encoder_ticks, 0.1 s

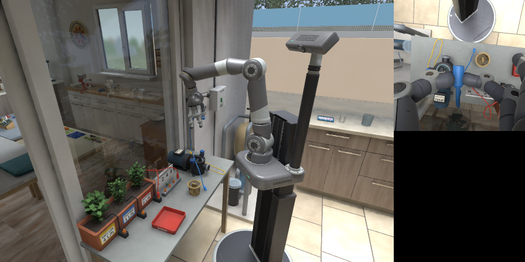R joints 58 5 12 101 -44 111 -130, 298 -302 507, -28 12 -95, 64 76 -9, 9, tips 0 -19 157, 30 94 177, 0 14 160, -30 95 177. Torso joints 868. Base. Camera 695 963 1018, -25 -88 -41, -96 28 -1
2711,2101,2188,3195,1551,3307,570,9,0,-19,157,30,94,177,0,14,160,-30,95,177,868,0,0,2048

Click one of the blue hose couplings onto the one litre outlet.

2703,2062,2180,3128,1505,3388,551,0,0,5,142,30,93,177,0,-24,130,-30,95,177,868,0,0,2048
